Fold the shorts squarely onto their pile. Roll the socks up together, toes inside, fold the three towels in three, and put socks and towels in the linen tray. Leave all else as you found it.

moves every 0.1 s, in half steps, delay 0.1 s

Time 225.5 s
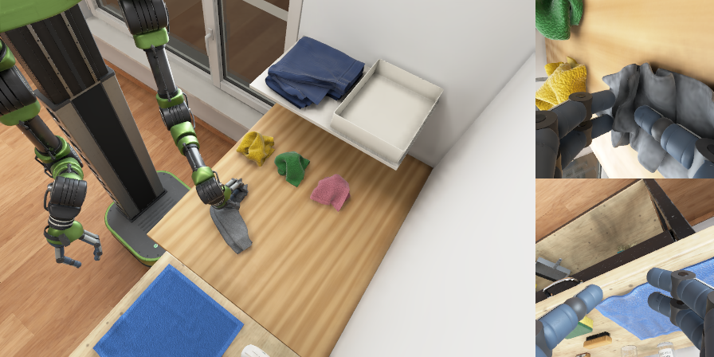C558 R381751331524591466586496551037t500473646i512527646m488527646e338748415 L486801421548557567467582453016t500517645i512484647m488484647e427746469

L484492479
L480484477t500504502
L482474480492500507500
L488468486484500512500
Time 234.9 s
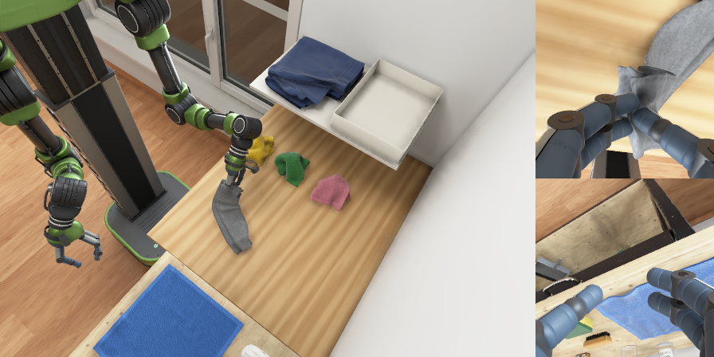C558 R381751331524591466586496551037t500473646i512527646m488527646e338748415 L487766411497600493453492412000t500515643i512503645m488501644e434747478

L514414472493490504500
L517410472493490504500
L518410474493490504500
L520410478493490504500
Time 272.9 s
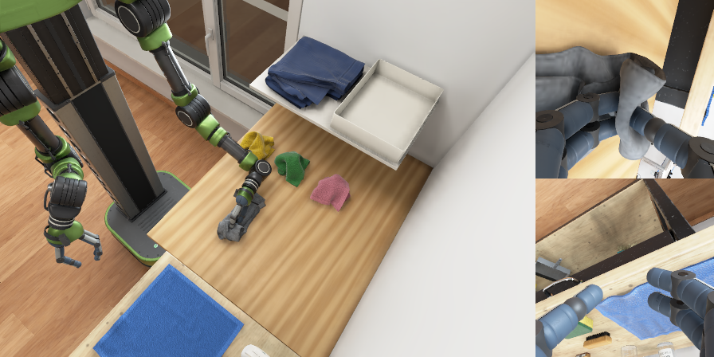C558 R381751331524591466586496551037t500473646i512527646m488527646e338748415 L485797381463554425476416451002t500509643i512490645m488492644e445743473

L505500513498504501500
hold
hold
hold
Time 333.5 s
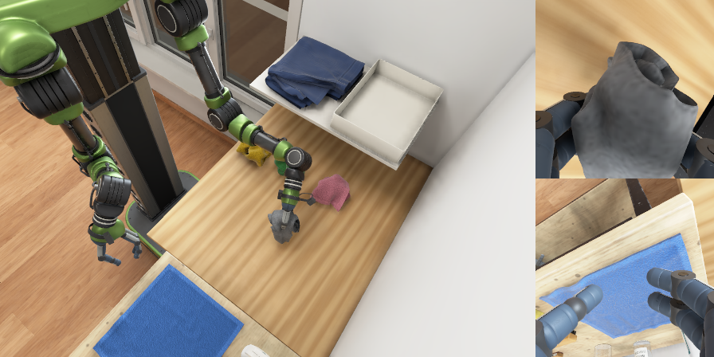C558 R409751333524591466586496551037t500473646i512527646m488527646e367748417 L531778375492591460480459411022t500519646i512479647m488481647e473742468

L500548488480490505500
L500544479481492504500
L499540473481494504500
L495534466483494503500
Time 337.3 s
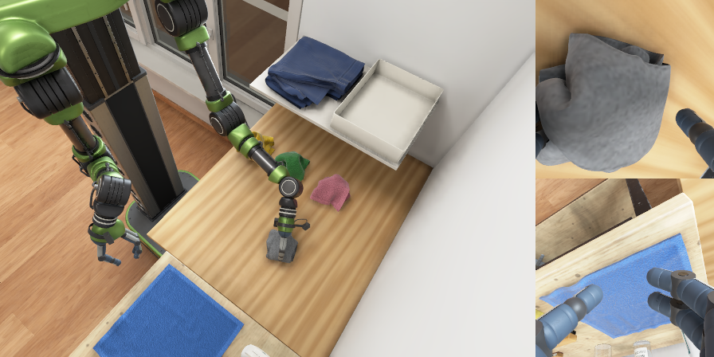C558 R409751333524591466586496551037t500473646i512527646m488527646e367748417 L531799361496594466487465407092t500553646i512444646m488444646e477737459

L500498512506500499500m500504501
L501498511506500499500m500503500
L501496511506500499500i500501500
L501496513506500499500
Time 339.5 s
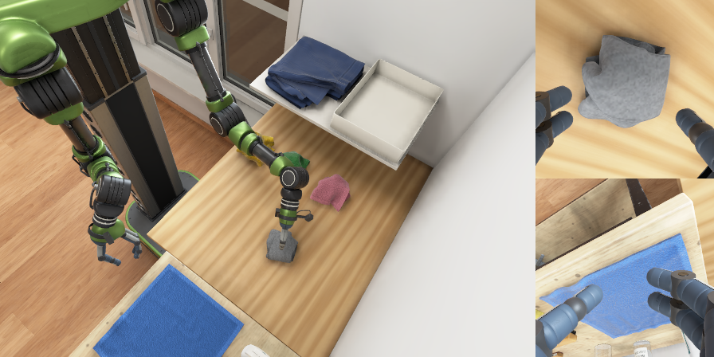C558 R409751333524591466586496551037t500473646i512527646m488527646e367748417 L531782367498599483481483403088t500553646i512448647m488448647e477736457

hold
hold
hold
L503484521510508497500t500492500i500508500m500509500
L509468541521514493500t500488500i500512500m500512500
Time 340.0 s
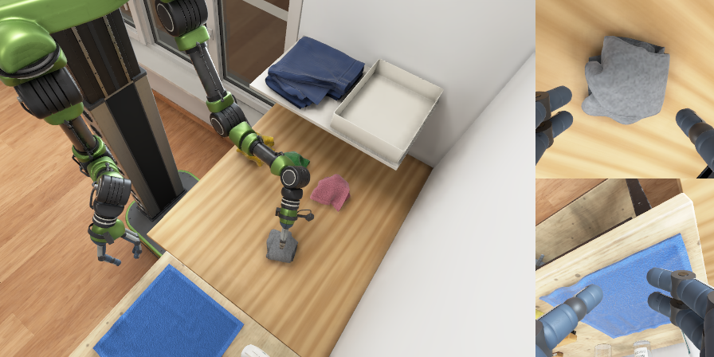C558 R409751333524591466586496551037t500473646i512527646m488527646e367748417 L531781367498599485480484403088t500553646i512448647m488448646e478736457

L515458560527516492500t500488500i500512500m500512500
L518460570530516492500t500497500i500502500m500502500
L521466575528516493500t500487498i500510499m500511499
L521470578527516492500t500497500i500502500m500502500
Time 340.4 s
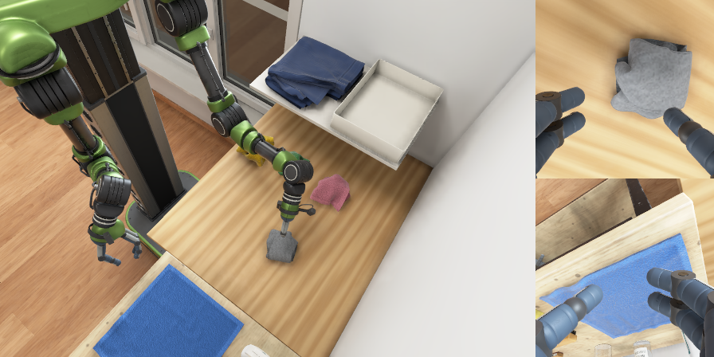C558 R409751333524591466586496551037t500473646i512527646m488527646e367748417 L534776377502600499471500404067t500542646i512458647m488459647e480735456

L521478578529518491500t500485498i500512499m500512499
L519484579533518489500t500503500i500500501m500499500
L520492576533518486500t500503500i500499500
L519496574534516483500t500507501
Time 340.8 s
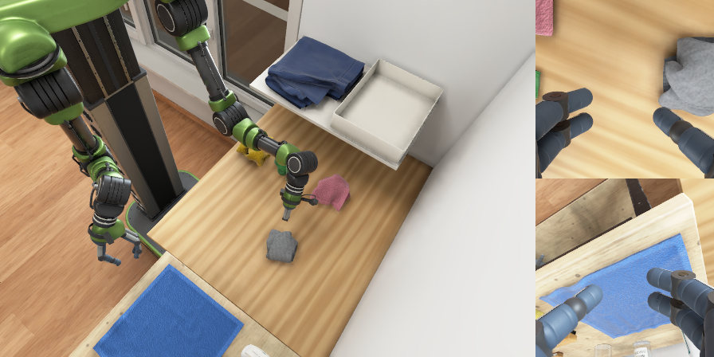C558 R409751333524591466586496551037t500473646i512527646m488527646e367748417 L538772390508598516462518409051t500533645i512465647m488466646e480735457

L518502573536516482500
L516504574538516481500
L516508574538518481500
L515510572535516480500
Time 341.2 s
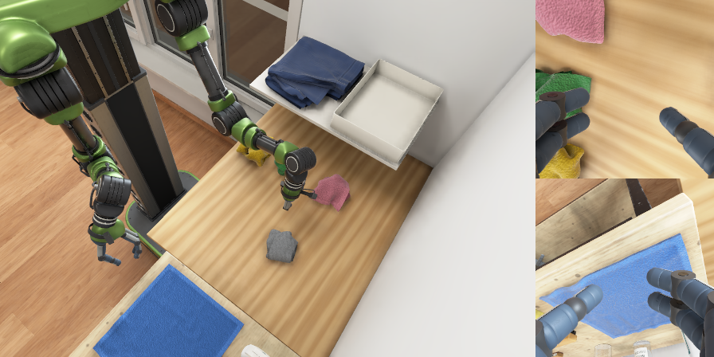C558 R409751333524591466586496551037t500473646i512527646m488527646e367748417 L541772403520592534457540419059t500539645i512462647m488463646e478736458

L513510559530514483500
L510508547523512487500
L505506529514508492500
hold
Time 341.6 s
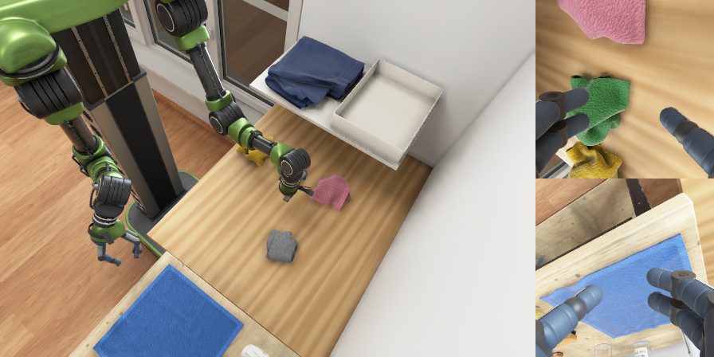C558 R409751333524591466586496551037t500473646i512527646m488527646e367748417 L543774413531583546455556431059t500539645i512462647m488463646e476738460

hold
hold
hold
L499506510t500492500i500508500m500508500
L500512521t500488500i500512500m500512500
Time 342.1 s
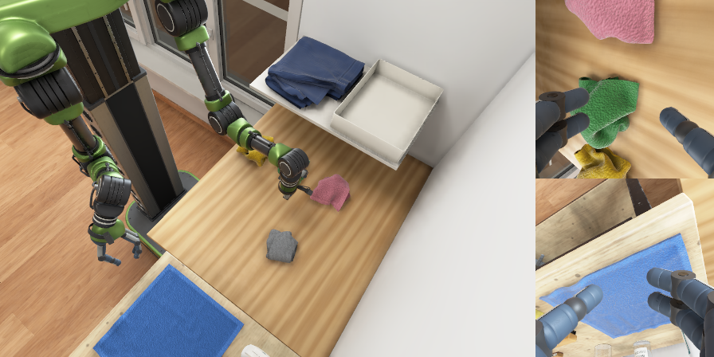C558 R409751333524591466586496551037t500473646i512527646m488527646e367748417 L544774414533582547454558432059t500539645i512462647m488463646e475738461

L503520535498500501500t500492500i500508500m500507500
L505526545497500502500t500492498i500506499m500506499
L506530552t500497500i500503500m500502500
L504534553497500502500t500492498i500506499m500505499
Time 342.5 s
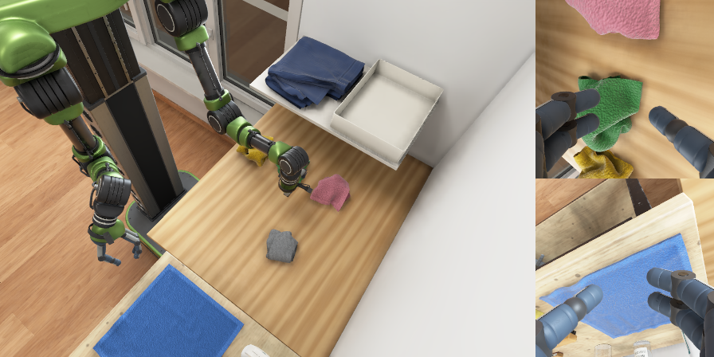C558 R409751333524591466586496551037t500473646i512527646m488527646e367748417 L544778419532582547454557431039t500528645i512472646m488472646e473741465

L504536553495502503500t500483495i500514497m500513497
L504536553496502505500t500497500i500503500m500502500
L505538550495502503500t500505502i500498501m500498501
L503542546495502503500
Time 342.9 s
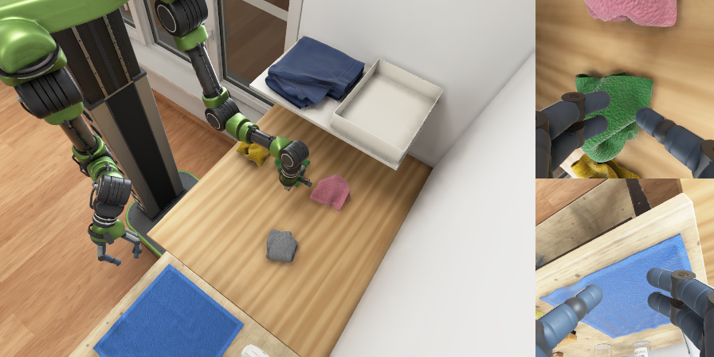C558 R409751333524591466586496551037t500473646i512527646m488527646e367748417 L545784428531584544453554430021t500518643i512480645m488479645e471743471

L504548537493500504500i500496501
L503554526490500508500m500499501
L503558517489500509500
L503558510487500510500
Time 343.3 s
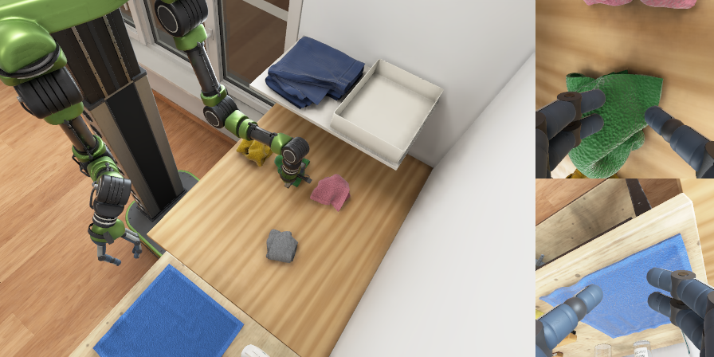C558 R409751333524591466586496551037t500473646i512527646m488527646e367748417 L546793434528587540451549428034t500526645i512475647m488475646e469744475

L502550508487500510500
L500540504488500507500
hold
L498510501
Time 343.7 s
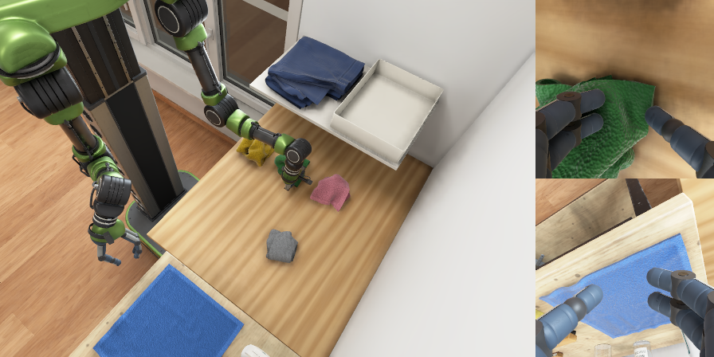C558 R409751333524591466586496551037t500473646i512527646m488527646e367748417 L546801435524591534449542425034t500526645i512475647m488475647e470744476

hold
hold
hold
L499500503509500495500t500495500i500505500m500505500
L499498503516500489500
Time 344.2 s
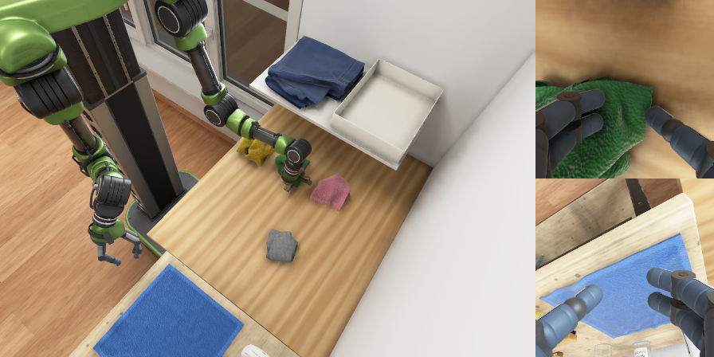C558 R409751333524591466586496551037t500473646i512527646m488527646e367748417 L546802434524591533449541425034t500526645i512475647m488475647e470745476

L500498504522502486500t500495500i500505500m500505500
L500496504522500486500t500495500i500505500m500506500
L501496506515500489500t500495500i500505500m500505500
L503494505510500492500t500495500i500505500m500506500
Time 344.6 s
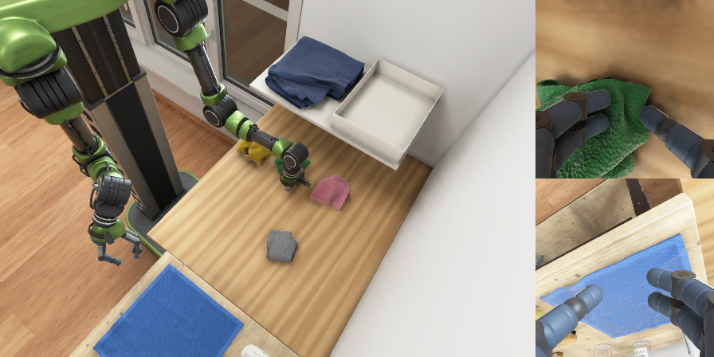C558 R409751333524591466586496551037t500473646i512527646m488527646e367748417 L547802435530585544452553430022t500520645i512481647m488481647e469744475

L503492505t500495500i500505500m500506500
L503490505t500495500i500505500m500506500
L503488505495500503500t500495500i500505500m500506500
L503488505491500505500t500495500i500505500m500506500
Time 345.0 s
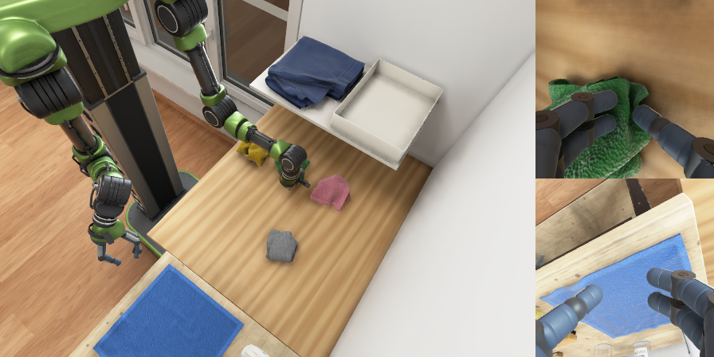C558 R409751333524591466586496551037t500473646i512527646m488527646e367748417 L547800436532583546453556432010t500514645i512487647m488487647e469744475

L500492504491500505500t500495500i500505500m500506500
Lt500495500i500505500m500506500
Lt500495500i500505500m500506500
Lt500495500i500505500m500507499
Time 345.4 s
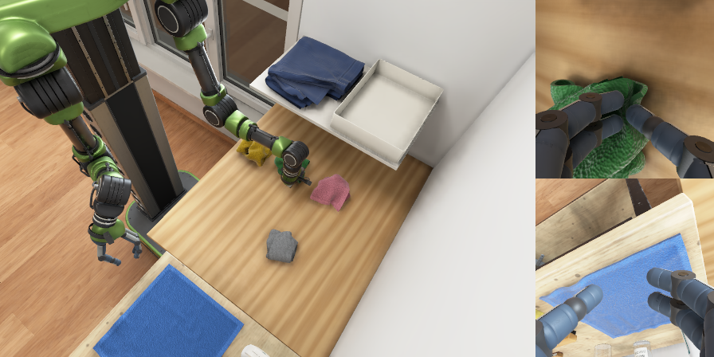C558 R409751333524591466586496551037t500473646i512527646m488527646e367748417 L548799436530585542452552430000t500509646i512492647m488492648e469745475

Lt500494500i500505500m500507499
Lt500497499i500506500m500504498
Lt500491496i500505498m500510496
Lt500479488i500514492m500520490
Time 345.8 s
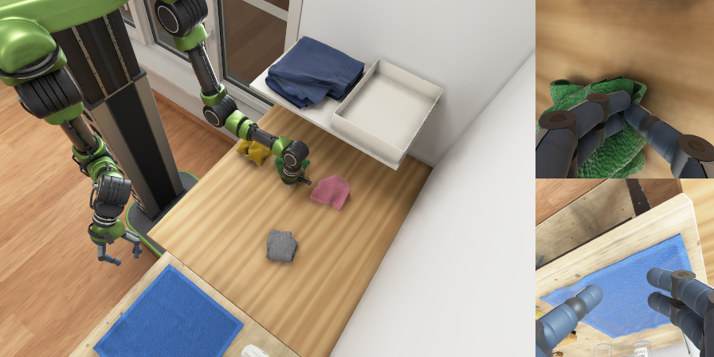C558 R409751333524591466586496551037t500473646i512527646m488527646e367748417 L548799436530585542452552430000t500508647i512497647m488493649e469745475

Lt500469480i500521487m500528485
Lt500467478i500521487m500530483
hold
hold
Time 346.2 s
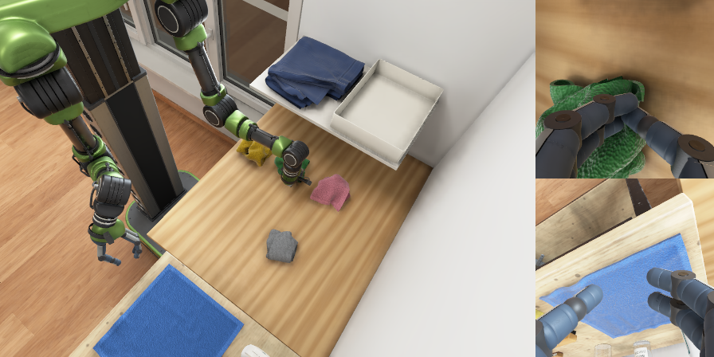C558 R409751333524591466586496551037t500473646i512527646m488527646e367748417 L548799436530585542452552430000t500505645i512503644m488493648e469745475

Lt500470480
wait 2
L493490495496500505500
L485478485490500508500
L474460473485500511500
L463446463482498512500
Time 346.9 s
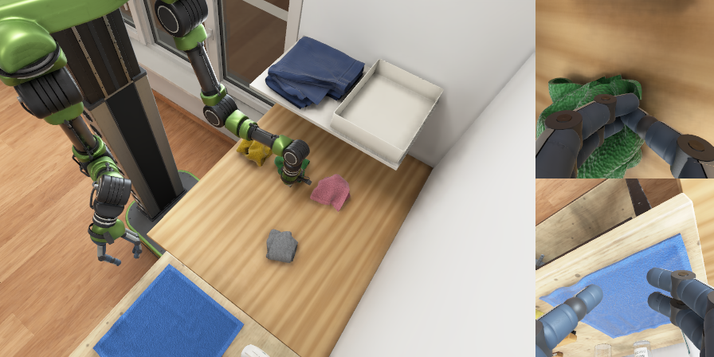C558 R409751333524591466586496551037t500473646i512527646m488527646e367748417 L546797434527588539450547428000t500505645i512503644m488493648e469745475

L455434456478496514500
L451430457475492516500
L449428458473490517500
L447428459475490516500
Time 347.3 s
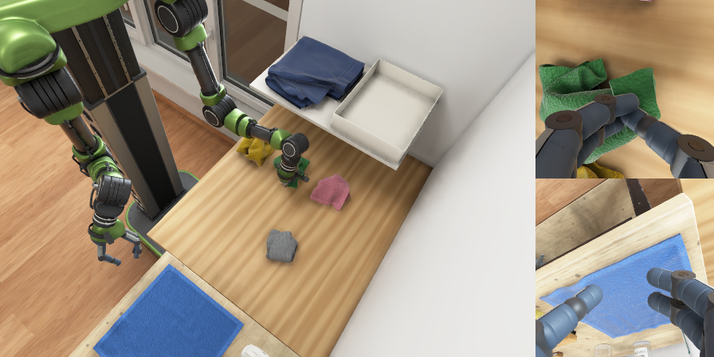C558 R409751333524591466586496551037t500473646i512527646m488527646e367748417 L538786426518595527449533420000t500505645i512503644m488493648e468745475

L448428460477490515500
L446426461478490514500
L447424463478490514500
L448422465478492514500
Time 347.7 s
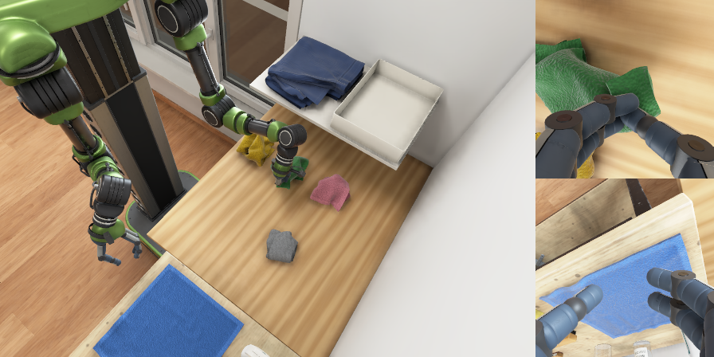C558 R409751333524591466586496551037t500473646i512527646m488527646e367748417 L529773419509598515452517414000t500505645i512503644m488493648e468745475

L451420466476490514500
L453418469475488512500
L453418473475486512500
L454416475474484510500
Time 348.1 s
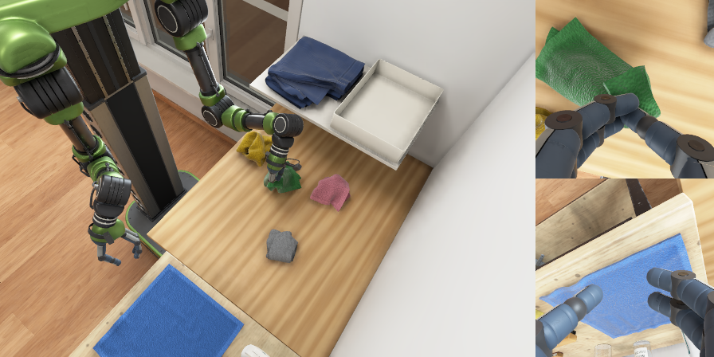C558 R409751333524591466586496551037t500473646i512527646m488527646e367748417 L521760413502600501457502410000t500505645i512503644m488493648e467745475

L454416475474484510500
L455414477474486510500
L456414479476486511500
L457412480476486511500
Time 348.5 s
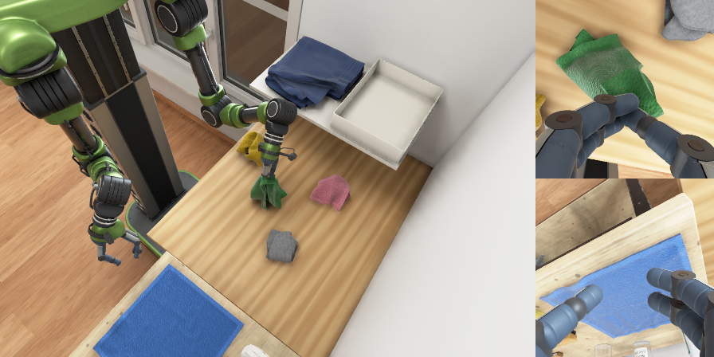C558 R409751333524591466586496551037t500473646i512527646m488527646e367748417 L514746408497599486466486407000t500505645i512503644m488493648e467745475

L461410480474486510500
L464408481472484511500
L469408485474486510500
L472406486475486509500
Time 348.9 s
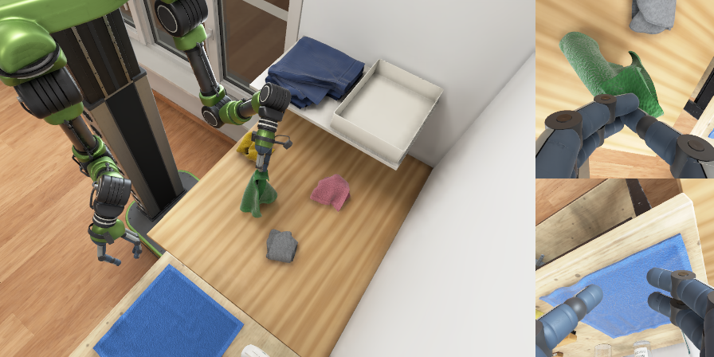C558 R409751333524591466586496551037t500473646i512527646m488527646e367748417 L508731404494595471475470408000t500505645i512503644m488493648e468744474

L477404488479488507500
L480404488481488506500
L481402490481490504500
L482406492481490504500
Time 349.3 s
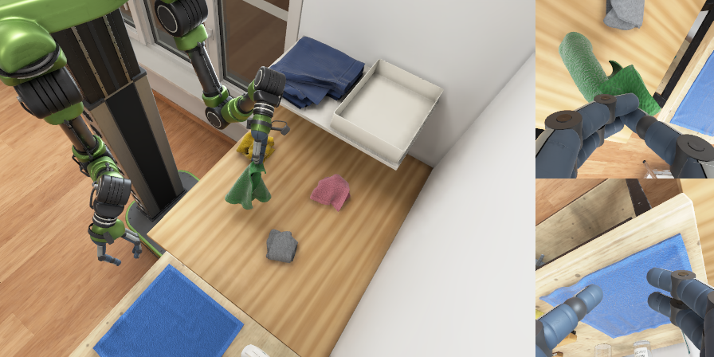C558 R409751333524591466586496551037t500473646i512527646m488527646e367748417 L504715402493591459482459411000t500505645i512503644m488493648e473742470

L485418494483490503500
L492436498486492503500
L496460500
hold
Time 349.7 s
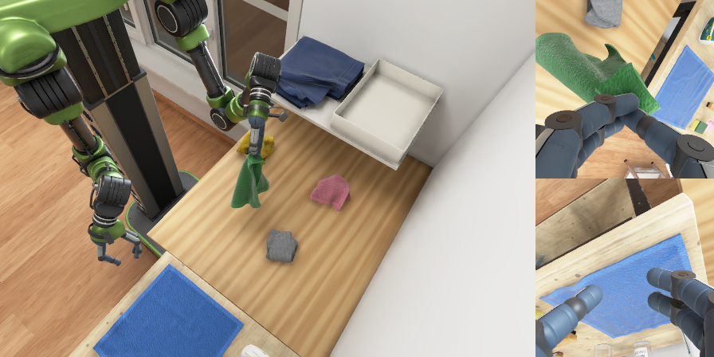C558 R409751333524591466586496551037t500473646i512527646m488527646e367748417 L503703401494587451487451414000t500505645i512503644m488493648e478740467

hold
hold
hold
hold
